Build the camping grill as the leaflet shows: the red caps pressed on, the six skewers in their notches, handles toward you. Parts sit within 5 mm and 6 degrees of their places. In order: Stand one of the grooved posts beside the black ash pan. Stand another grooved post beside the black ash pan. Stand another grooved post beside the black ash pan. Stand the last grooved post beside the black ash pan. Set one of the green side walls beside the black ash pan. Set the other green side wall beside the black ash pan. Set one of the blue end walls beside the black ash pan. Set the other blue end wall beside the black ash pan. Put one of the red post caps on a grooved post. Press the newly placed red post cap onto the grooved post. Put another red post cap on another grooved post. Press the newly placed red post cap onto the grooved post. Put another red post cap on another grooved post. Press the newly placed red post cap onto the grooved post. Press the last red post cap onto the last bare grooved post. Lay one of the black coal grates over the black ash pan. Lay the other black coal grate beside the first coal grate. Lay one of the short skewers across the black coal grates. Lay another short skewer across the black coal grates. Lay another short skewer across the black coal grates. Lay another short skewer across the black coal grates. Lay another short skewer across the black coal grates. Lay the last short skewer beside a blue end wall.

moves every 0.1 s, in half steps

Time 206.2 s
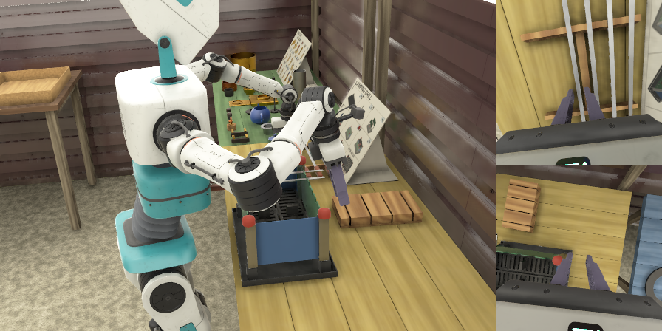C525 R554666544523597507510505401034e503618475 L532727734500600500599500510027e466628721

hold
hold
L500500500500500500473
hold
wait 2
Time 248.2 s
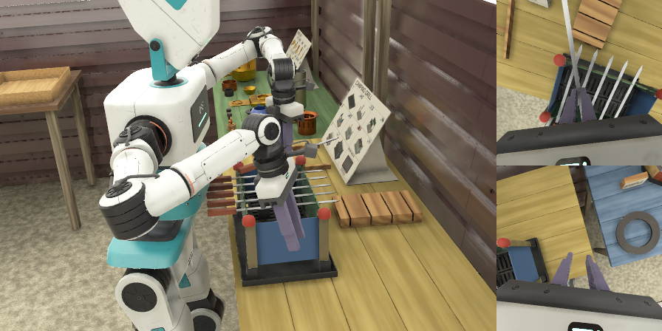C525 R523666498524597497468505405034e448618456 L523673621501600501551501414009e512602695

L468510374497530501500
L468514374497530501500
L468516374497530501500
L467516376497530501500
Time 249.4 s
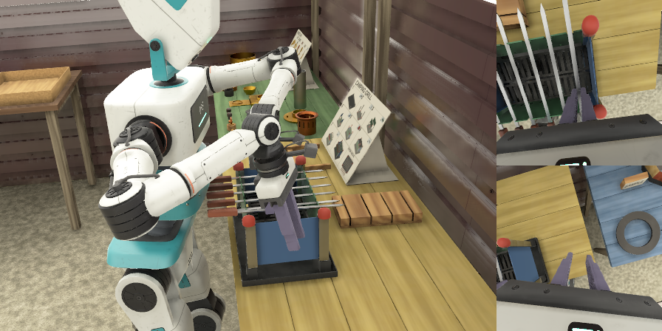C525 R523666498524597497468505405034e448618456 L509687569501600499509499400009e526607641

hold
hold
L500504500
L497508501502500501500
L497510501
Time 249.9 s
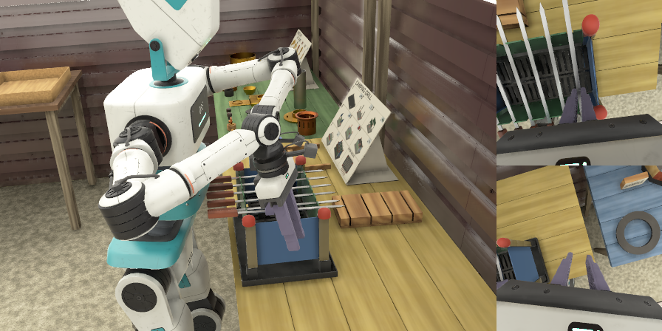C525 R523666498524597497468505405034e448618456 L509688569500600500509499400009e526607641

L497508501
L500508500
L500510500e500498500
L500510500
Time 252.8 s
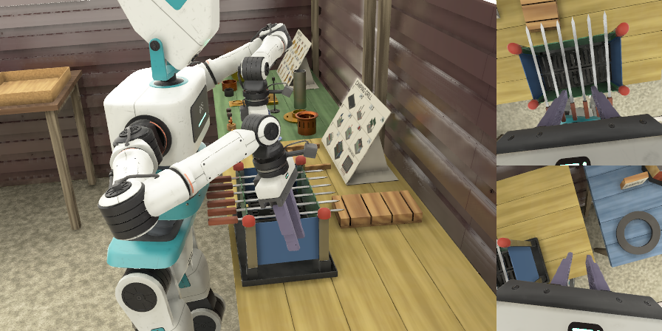C525 R523666498524597497468505405034e448618456 L505664596501600499509499400060e521595670

hold
hold
hold
hold
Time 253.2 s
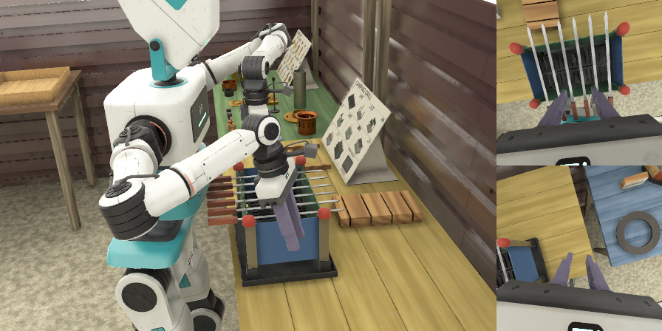C525 R523666498524597497468505405034e448618456 L505664597500600500509500400060e521595670

hold
hold
hold
hold
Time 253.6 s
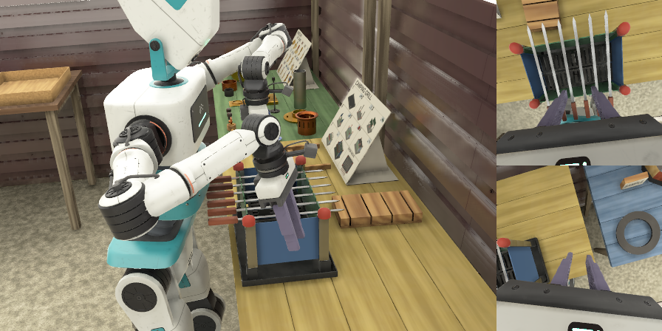C525 R523666498524597497468505405034e448618456 L505664597500600500509500400060e521595670

hold
hold
hold
hold
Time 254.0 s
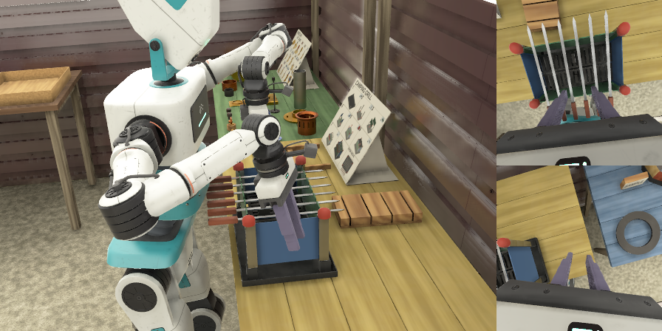C525 R523666498524597497468505405034e448618456 L505664597500600500509500400060e521595670

done
